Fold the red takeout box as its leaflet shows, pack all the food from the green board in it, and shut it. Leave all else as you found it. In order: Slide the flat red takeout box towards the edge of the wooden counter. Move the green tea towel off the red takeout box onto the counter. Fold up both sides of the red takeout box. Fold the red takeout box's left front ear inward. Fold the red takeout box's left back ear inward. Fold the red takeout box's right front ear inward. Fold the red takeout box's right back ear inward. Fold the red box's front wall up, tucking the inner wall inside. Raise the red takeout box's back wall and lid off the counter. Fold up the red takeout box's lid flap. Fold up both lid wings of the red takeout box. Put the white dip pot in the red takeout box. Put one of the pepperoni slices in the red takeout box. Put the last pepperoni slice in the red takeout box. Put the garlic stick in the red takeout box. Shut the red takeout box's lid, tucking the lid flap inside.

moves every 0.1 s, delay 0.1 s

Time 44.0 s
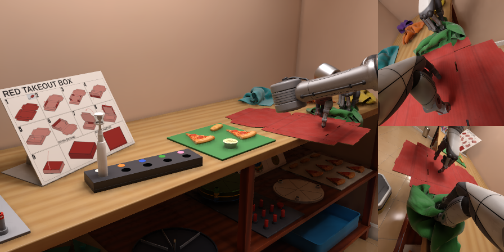C517 R689608673500600500407500462000t517541634i526554636m507554637r489551632e786523657 L645609629495599485469484406044t512492633i517410635m507453580r489457572e582561546

R503501504t506541478 Li500482499
R504501505t506541478 Li500481499
R504502505t506541478
R503502505t506541478 Li500480498
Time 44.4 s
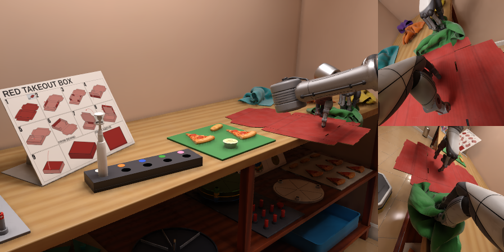C517 R691608675500600500407500462000t517541634i526554636m507554637r489551632e787523657 L645609629495599485469484406044t512492633i516410635m507453580r489457572e582561546

R503501505t506541478
R504501505t506541478 Li500479498
R504501505t506541478
R504501505t506541478i492475487 Li500479498
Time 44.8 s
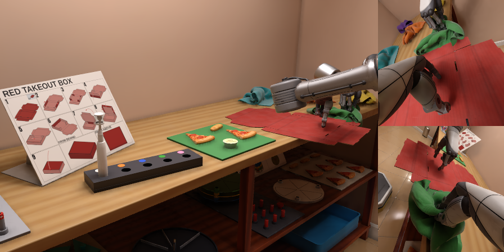C517 R692609677500600500407500462000t517541634i526554636m507554636r489551632e787524656 L645609629495599485469484406045t512492633i516409635m507453580r489457572e582561546

R504501505t506541478 Li500478498
R505502506t505541479
Rt505540479 Li500478497
R502501503t505540479 Li500477497
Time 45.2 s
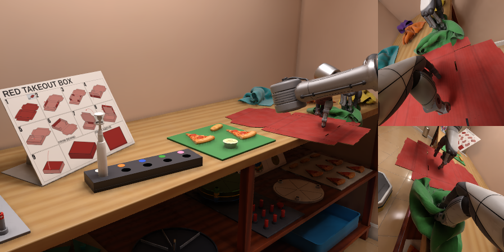C517 R694609678499600500407499462000t517542634i526556636m507554636r489551632e788524656 L645609628495599485469485406045t512492633i516408635m507453580r489457572e581561546

Rt505540478
Rt505540478
Rt505540478 L500515498494499502500
R503501501t505540479 Li500477497
R504501500t505540479 Li500477497
R505501498t505540478 Li500476497
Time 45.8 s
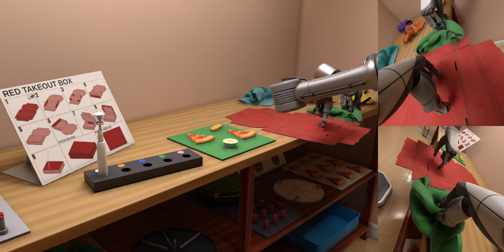C517 R694609678500600500407500462000t517542634i527556636m507554636r489551632e788523656 L645609628495599485470484406045t512492633i516408634m507453580r489457572e582561546

R506501497t505540478
R506501497t505540478
R506501498t505540478 Li501476496
R506501498t505540478
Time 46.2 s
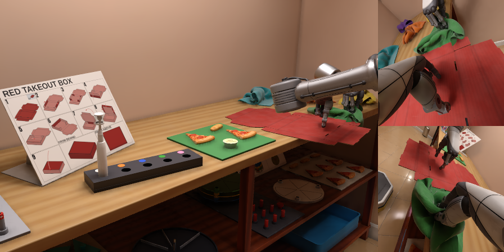C517 R696609677500600500407500462000t517542634i526556636m507554636r489551632e790522655 L645609628495599485470484406045t512492633i516407635m507453580r489457572e582561546

R506501497t505540478
R505501497t505540479
R505501497t505540478 Li500480498
R506501497t505540478 L499515499i500481498
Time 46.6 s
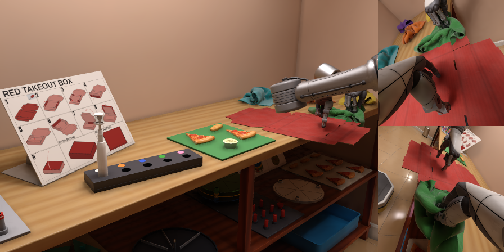C517 R698609675499600500407500462000t517542634i526556636m507554637r489551632e791521654 L645609628495599485470484406047t512492633i517404633m507453580r489457572e582561546

R506500497t505540478
R506500498t505540478 Li500482498
R506501500t505540478
R507501501t505540478 Li499482498
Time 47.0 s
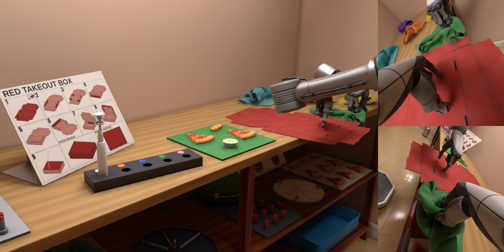C517 R700609674499600500407500462000t517542634i526557636m507554637r489551632e793520653 L645609628495599485469485406047t512492633i517404634m507453580r489457572e582561546

R507500502t505540478 Li499483498
R507500502t505540478
R507501503t505540479
R507501505t505540479 Li499483498
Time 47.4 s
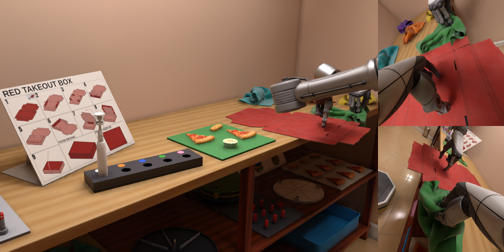C517 R702609674499600500407499463000t517542634i527558637m507554637r489551632e794520652 L645609629495599485469485406047t512492633i516405634m507453580r489457572e582561546

R507500505t505540479 Li499484498
R507500505t505540478
R507500505t505540478 Li499487499
R508500505t505540478 Li498490499
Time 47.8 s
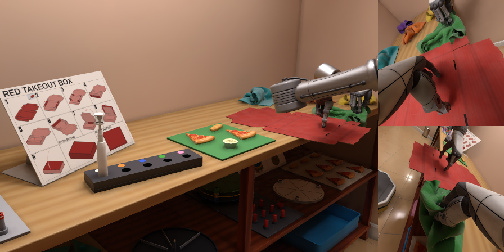C517 R704609675499600500407499463000t517542634i527559637m507554636r489551632e795519651 L645609629495599486469485406049t512492633i517400634m507453580r489457572e582561546

R508500505t505540478i491469485 Li498492499
R508501505t505540478 Li498495500
R508501505t505540479 Li498498500
R509500506t505540479 Li498500500
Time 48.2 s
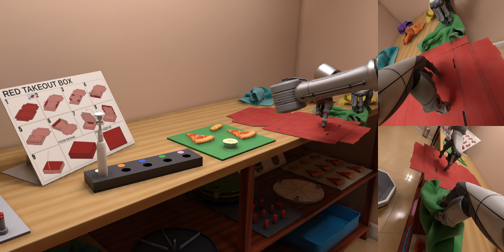C517 R706609676499600500407499463000t517542634i527561638m507554636r489551632e796519651 L646609629496599486469486406050t512492633i517397634m507453580r489457572e582561546

R509500506t505540479 Li498501500
R508500505t505540479 Li498506501
R507500504t505539479 Li497510502
Rt505539479 L497515496i498515502
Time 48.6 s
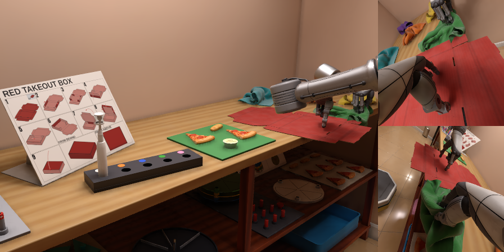C517 R708609678499600500407499463000t517542634i527561638m507554637r489551632e796519650 L646609629496599486468486406053t512492633i516392633m507453580r489457572e582561546

Rt505539479 L497516496i499517502
Rt505539479 Li500519502
Rt505539479 L497516495i501519502
Rt505539479 Li502518501
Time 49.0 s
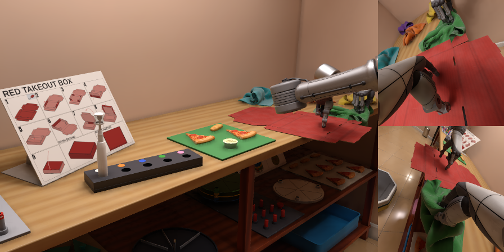C517 R708609678499600500407499463000t517542634i527561638m507554636r489551632e796519650 L646609629496599487469486406049t512492633i514400633m507453580r489457572e582562546

R498498498t505539479e496496502 Li502517501
R490496492t505539479e495497503 Li502518501
R485494489t505539479 Li502518501
R483494489t505539478 L496517493i503519501
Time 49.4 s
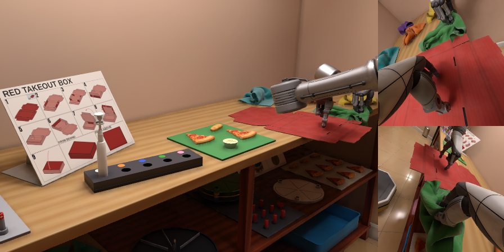C517 R706608676499600500407499463000t517542634i526558637m507554637r489551632e795518651 L646609630495599487469486406048t512492633i514402634m507453580r489457572e582561546

R480493494t505539479
R477491501t505539478 Li503520501
R474490506t505539478 Li503521501
R472490508t505539479i492474487 Li503521501
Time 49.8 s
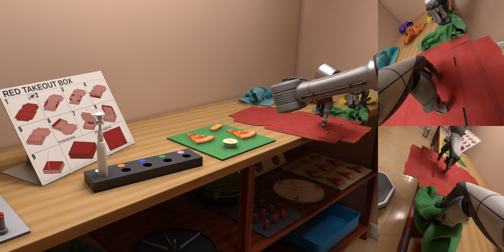C517 R697605675500600500407500462000t517542634i526555636m507554637r489551632e790520654 L646609630495599487469486406048t512492633i515403634m507453580r489457572e582562546

R473494508t505539479 L497518492i503522501
R474499509t505539479
R476504508t505539479 Li504523500
R476507508t505539479 Li504524500
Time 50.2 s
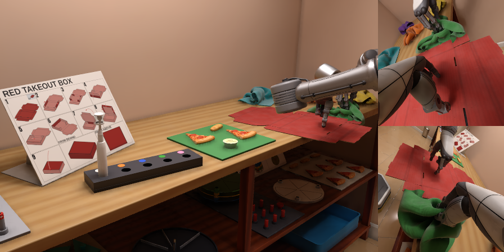C517 R686604679500600499407500462000t517542634i526555636m507554637r489551632e781525659 L646609630495599487470486406048t512492633i515403634m507453580r489457572e582562546

R477508508t505539479
R478509507t505539479e479509509 Li503525500
R484506505t505540479e483505506 Li503525499
R492502502t505540479e494505502 Li504526499
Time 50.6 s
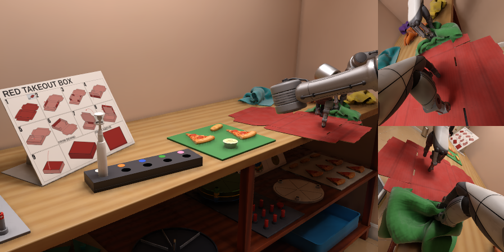C517 R676608683500600499408500462000t517542634i526555636m507554637r489551631e773529662 L646609630496599488470487406047t512492633i516404634m507453580r489457572e582562546

Rt505540479e497502501
Rt505540479 Li503527499
Rt505540479 Li503522499
Rt505540479
